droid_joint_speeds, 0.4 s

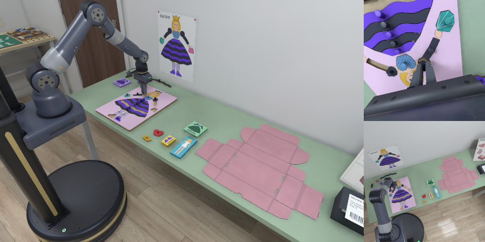R joints 12 56 78 0 46 -12, 555 -107 39, -1 -1 -100, 0 100 -1, 10. Torso joints 493. Base. Camera -288 -1034 763, 63 47 -61, 61 -79 2

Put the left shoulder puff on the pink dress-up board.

[0.00, 0.02, 0.02, 0.00, -0.04, 0.00, 1.00, 0.000, 0.000, 0.000, 0.000]
